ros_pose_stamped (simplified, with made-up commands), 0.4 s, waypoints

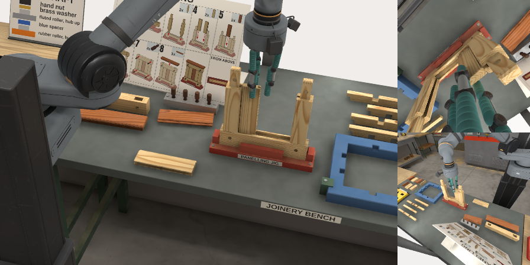R 425 -439 1011, 0 0 -100, -2 100 0, 31. Base. Camera -832 -588 1914, 75 18 -64, 25 -97 3
pose: {position: {x: 0.4248, y: -0.4391, z: 1.0113}, orientation: {x: 0.009, y: -1.000, z: -0.002, w: 0.002}}
gripper: {position: 0.0305}
base: {forward: 0.0000, left: 0.0000, turn_left: 0.000}

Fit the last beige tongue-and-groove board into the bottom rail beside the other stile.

pose: {position: {x: 0.4239, y: -0.4382, z: 1.1002}, orientation: {x: 0.008, y: -1.000, z: -0.005, w: 0.003}}
